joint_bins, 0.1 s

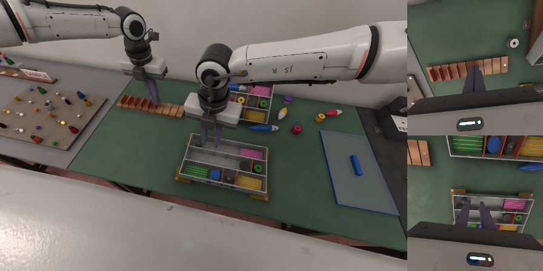R joints 98 2 -107 90 -82 73 -89, 402 52 48, 0 0 -100, -9 -100 0, 27. L joints 99 43 -115 80 100 -73 35, 537 290 42, 0 -1 -100, 0 -100 1, 0. Torso joints 328. Base. Camera 139 15 484, 54 12 -84, 22 -98 0

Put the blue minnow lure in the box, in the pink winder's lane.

125 127 126 126 125 126 128 54 128 128 128 128 128 128 128 1 128 128 128 128
